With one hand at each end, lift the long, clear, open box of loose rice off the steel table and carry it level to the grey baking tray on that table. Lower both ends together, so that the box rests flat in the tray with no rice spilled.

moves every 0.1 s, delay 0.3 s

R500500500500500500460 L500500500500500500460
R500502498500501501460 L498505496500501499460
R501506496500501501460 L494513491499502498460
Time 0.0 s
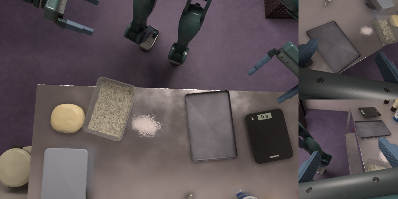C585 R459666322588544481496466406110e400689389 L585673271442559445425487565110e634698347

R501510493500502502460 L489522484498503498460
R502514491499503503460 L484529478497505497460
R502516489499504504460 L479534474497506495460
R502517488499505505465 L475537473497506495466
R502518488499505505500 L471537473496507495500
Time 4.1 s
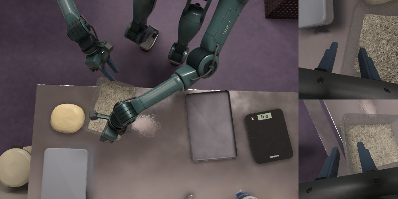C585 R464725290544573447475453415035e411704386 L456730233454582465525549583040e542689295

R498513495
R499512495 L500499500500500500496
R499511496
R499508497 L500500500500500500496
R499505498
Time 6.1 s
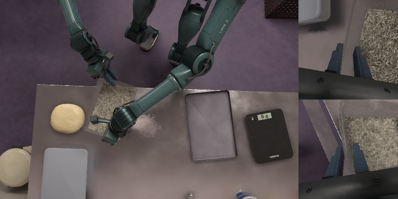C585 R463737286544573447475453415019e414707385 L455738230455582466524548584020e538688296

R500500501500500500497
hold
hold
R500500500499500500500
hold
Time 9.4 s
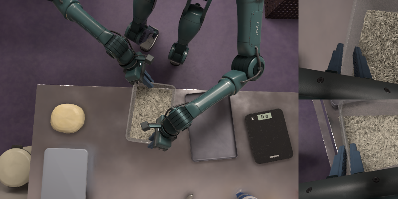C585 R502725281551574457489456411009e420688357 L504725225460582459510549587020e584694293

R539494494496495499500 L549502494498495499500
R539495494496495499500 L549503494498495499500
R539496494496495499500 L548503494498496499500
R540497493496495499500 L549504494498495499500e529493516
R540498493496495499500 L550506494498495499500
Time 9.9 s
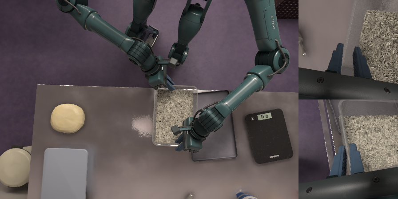C585 R523725279555574462497456410009e434688347 L529725223464582455502549587020e603692299

R538499494496496499500 L547507495498495499500
R534497495496496498500 L543507495498496498500
R530498495496496498500 L538507495498496498500
R526499495496497498500 L533507495
R521500496496498499500 L526508496497498499500
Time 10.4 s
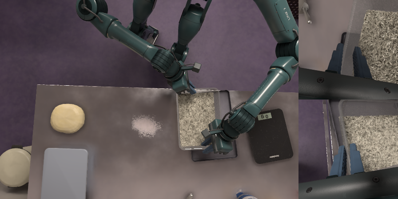C585 R541727276558574466504456410009e452688340 L552726221467582453496549587020e618687306

R515499497 L519507497497498499500
R509498498496499498500 L512506498
hold
hold
hold
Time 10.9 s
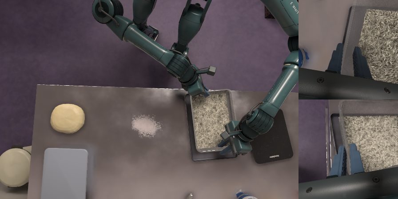C585 R555729274560574470509456411009e464687339 L569729220470582451490548587020e625682311

R500498498 L500506497
R500502496 L499511495
R500505496 L499514495
R501505497 L500515496
R501504499 L501514498
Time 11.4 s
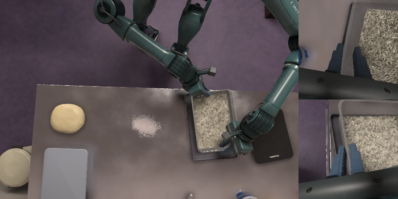C585 R555731274560574470509456411009e465688339 L570731219470582451490548587020e625682311

R501502499 L501512498
R501500499 L501509498
R502498499 L502507498497501498500
hold
R501498499496500499500
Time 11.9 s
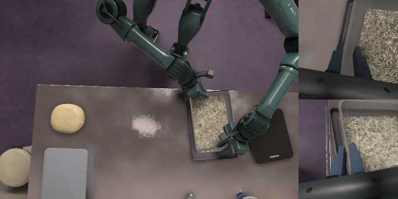C585 R555736273560574470509456411009e467690340 L569736219470582451490548587020e623685311

hold
hold
hold
R501498499497500500520
hold
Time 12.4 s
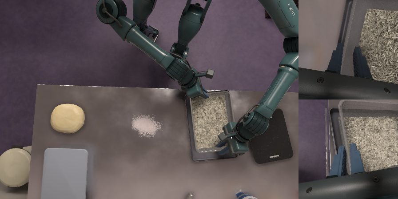C585 R555736273561573469508456411009e467690340 L570737219471582452491548587020e622686311

R501497499
R500499499 L501504498498500500515
R500499499
R500497501 L500501499
R499491504
R499484506 L500497500
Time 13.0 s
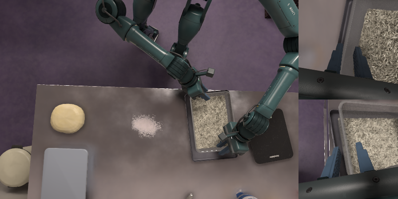C585 R556735273561573468509454412029e466690340 L570737219471582451491548587021e622686311

R499474509 L500498500
R499464513 L500496501
R498457516 L500491504
R498454517500500500540 L499484507
R498456516500500500540 L499474511
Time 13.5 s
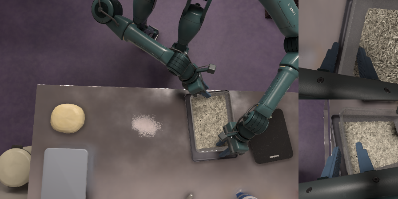C585 R555728276561572467508453412029e462688339 L570737218471581450491550586035e623686311

R499464513500500500538 L499465514
R500481508 L498458517
R500494503 L498454518500500499535
L498457517
L499465514
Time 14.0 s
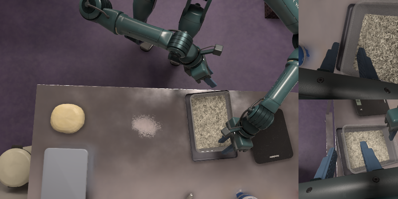C585 R554705284561572467508453412050e456678336 L569726223471581450491550586035e628679313

L499480508
hold
hold
hold
L500500500
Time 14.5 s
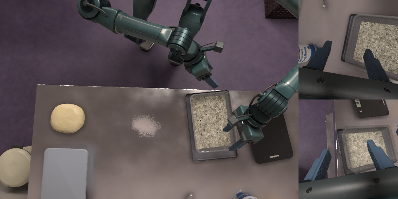C585 R554704285561572467508453412070e455677336 L569706231472581449491551586067e633668315

hold
hold
hold
hold
hold
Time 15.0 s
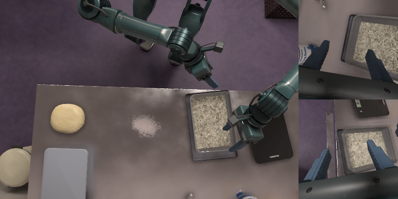C585 R554704284561572467508453412070e455678336 L568706231471581450491550586070e633668315

hold
hold
hold
hold
hold
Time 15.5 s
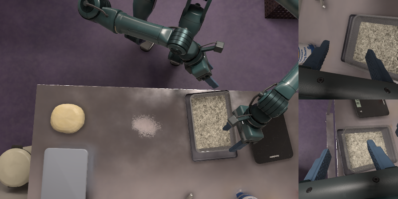C585 R554704284561572467508453412070e455678336 L568706231471581449491550586070e633668315

done
